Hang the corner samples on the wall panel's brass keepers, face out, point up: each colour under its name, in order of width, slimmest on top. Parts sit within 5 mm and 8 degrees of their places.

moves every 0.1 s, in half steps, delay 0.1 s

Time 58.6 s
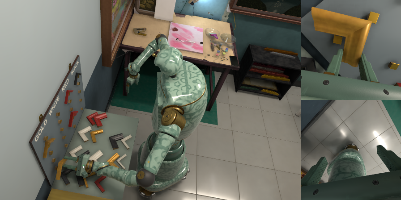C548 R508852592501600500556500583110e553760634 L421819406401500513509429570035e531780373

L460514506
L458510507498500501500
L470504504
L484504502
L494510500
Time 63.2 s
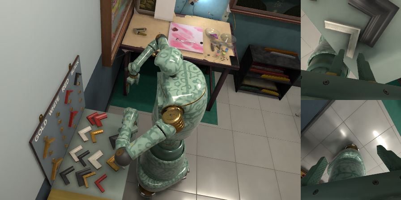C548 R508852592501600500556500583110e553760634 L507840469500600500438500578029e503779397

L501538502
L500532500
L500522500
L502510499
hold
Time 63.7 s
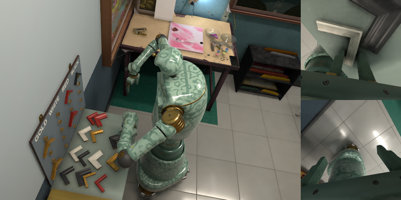C548 R508852592501600500556500583110e553760634 L507847470500600500438500578029e506784397

hold
hold
L500500500500500500471
hold
hold
hold
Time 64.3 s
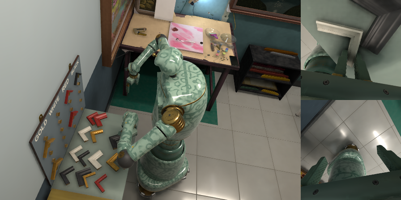C548 R508852592501600500556500583110e553760634 L507847470500600500438500578016e506784397

L500494500
L500488500
L498476499501500504500
L496462499501500510500
L483452498503500518500
L464450497503500528500
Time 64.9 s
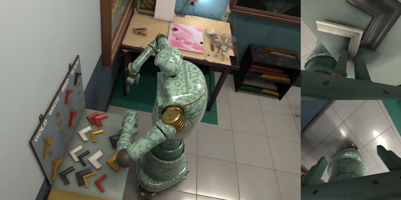C548 R508852592501600500556500583110e553760634 L506842469496600501438497578016e504781397

L443448496503500536500
L426444493504500538500
L414440490504500538500
L407436485504500540500
L406434480504500540500
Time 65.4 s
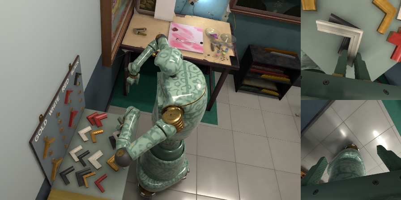C548 R508852592501600500556500583110e553760634 L488826468463593505443473578016e503772392

L406430475504500540500
L409426470504500540500
L415424467504500538500
L418422464504500538500
L419418461504500540500
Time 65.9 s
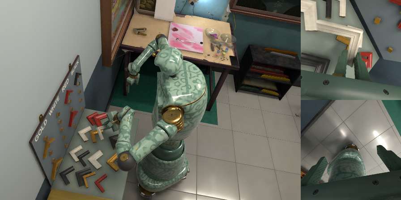C548 R508852592501600500556500583110e553760634 L466808461436576508455454577016e507766384

L423418460506500540500
L425416460506500540500
L427416459504500540500
L429416459504500540500
L433420460504500538500
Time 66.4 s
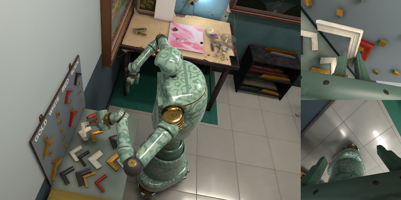C548 R508852592501600500556500583110e553760634 L443784450411545511477437574016e517760374

L438424463504500538500
L446430467504500540500
L454438473506500540500
L462452481505500536500
L470472489503500528500
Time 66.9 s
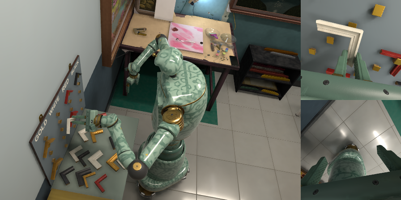C548 R508852592501600500556500583110e553760634 L427766441401511513501430571016e520761372

L481486497503500518500
hold
L500498500
hold
hold
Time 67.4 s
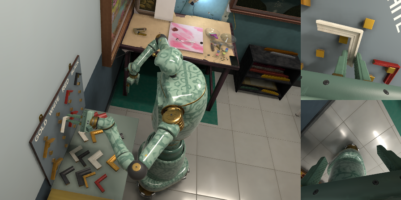C548 R508852592501600500556500583110e553760634 L424763440401500513509429570016e520763373

L482502503498500501500
L464502505
L460502504e476496517
L470502504
L484504502
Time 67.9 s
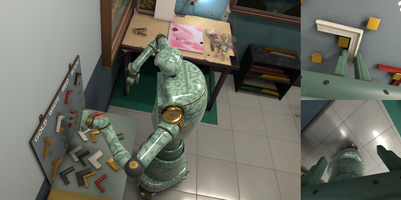C548 R508852592501600500556500583110e553760634 L417764441401500513509430571016e515762376

L494510500
L496514499
L498514499
hold
hold
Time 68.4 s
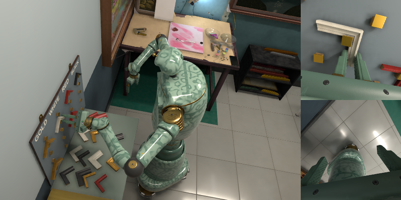C548 R508852592501600500556500583110e553760634 L417766441401500513509430571016e515764376

L498502501500500500510
L500502500500500500507
L502498499
L504496499
L510496499
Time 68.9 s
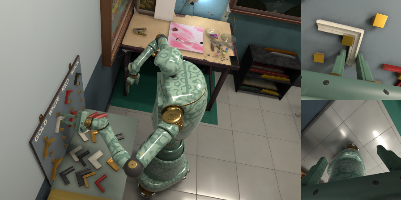C548 R508852592501600500556500583110e553760634 L417766441401500513509430571023e516764376

L520498497
L534500495500500494500
L546504494498500486500
L552514492498500476500
L554526492497498466500
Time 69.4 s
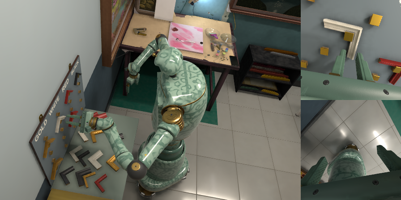C548 R508852592501600500556500583110e553760634 L426767439401510513502430571023e521761372

L556538491498498461500
L558548493497498459500
L560560490497498459500
L561568490496498460500
L564576491496498460500
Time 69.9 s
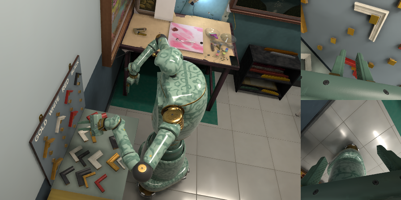C548 R508852592501600500556500583110e553760634 L441781437411544510476436573023e526757368

L566578491498496461500
L568582490498496461500
L572586489497498459500e514498492
L572586491497498459500e509498495
L575584493497498459500
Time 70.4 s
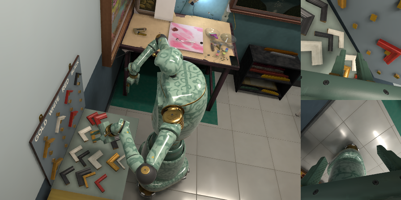C548 R508852592501600500556500583110e553760634 L458801435429570507456448573023e529757366

L577582492497498459500
L579578494498498461500
L579572495496498462500
L579566495496498462500
L582558497497498459500
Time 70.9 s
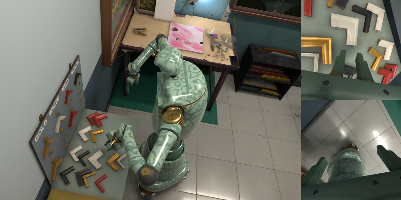C548 R508852592501600500556500583110e553760634 L478822433458591504440469573023e531759366

L582550497497496459500
L581542499497496459500
L570532500498498463500
L550524501498500469500
L529520501498500478500
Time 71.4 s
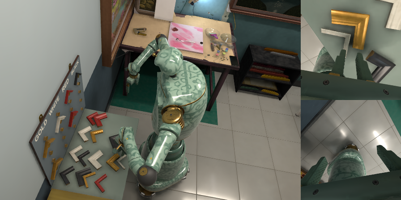C548 R508852592501600500556500583110e553760634 L499834432492600501431494572023e531762367

L513512501499498488500
hold
L500498500499500498500
L500498500
hold
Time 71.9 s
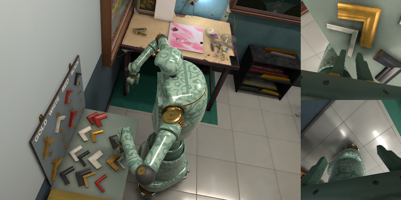C548 R508852592501600500556500583110e553760634 L501836432500600500430500572023e529763368

L501502502
L503516505
L506532507501500502500
L505540505
L502538501
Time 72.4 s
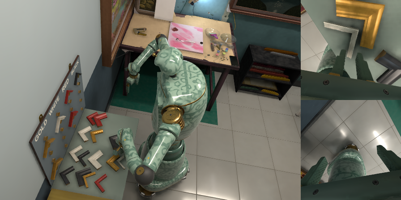C548 R508852592501600500556500583110e553760634 L502842433500600500430500572023e528766369

L500530500
L500520500
L500510500
hold
L502500499
